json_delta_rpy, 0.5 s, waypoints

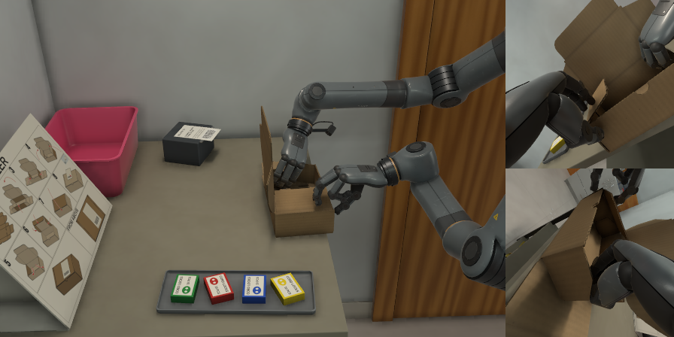R 638 -91 801, 40 19 -90, -28 96 8, 0, tips 15 38 122, 24 51 123, 6 51 122, -13 57 119. L 493 49 854, 51 27 -82, -76 -31 -57, 42, tips 17 -17 124, 26 -76 125, 6 -75 125, -13 -40 67. Base. Camera 314 1142 1577, 27 -82 -50, -95 -30 -3

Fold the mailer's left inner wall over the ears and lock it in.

{"right": {"position": {"x": -0.6, "y": 0.1, "z": -15.2}, "rotation": {"roll": -0.5, "pitch": 1.1, "yaw": 0.3}, "thumb": {"thumb_x": 7.0, "thumb_y": 34.9, "thumb_z": -19.3}, "index": {"index_x": -1.1, "index_y": -19.0, "index_z": -9.9}, "middle": {"middle_x": 0.0, "middle_y": -7.9, "middle_z": -3.9}, "ring": {"ring_x": -0.2, "ring_y": -0.2, "ring_z": -0.1}}, "left": {"position": {"x": 5.0, "y": -1.3, "z": -12.8}, "rotation": {"roll": -7.0, "pitch": 12.0, "yaw": -7.2}, "grip": 0.52, "thumb": {"thumb_x": 0.0, "thumb_y": 1.4, "thumb_z": 0.0}, "index": {"index_x": 0.3, "index_y": -5.0, "index_z": -0.1}, "middle": {"middle_x": 0.0, "middle_y": -4.0, "middle_z": -0.1}, "ring": {"ring_x": -0.2, "ring_y": 0.3, "ring_z": -0.4}}, "base": {"forward": -0.1, "left": 0.0, "turn_left": 0.1}}
